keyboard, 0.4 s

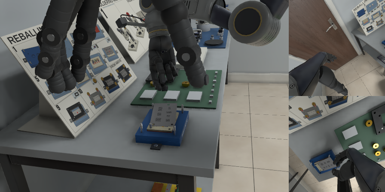R 20 295 730, 12 43 -89, -7 90 43, 12, tips 15 33 124, 23 60 125, 7 60 125, -10 40 66, -21 39 60. L -20 88 247, 0 100 0, 96 0 -29, 96, tips 15 12 123, 21 -106 124, 4 -106 125, -13 -107 122, -28 -104 102. Base. Camera 390, -4 41 91, 100 9 0

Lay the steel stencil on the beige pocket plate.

R> a1 f8 w3 k9 e11
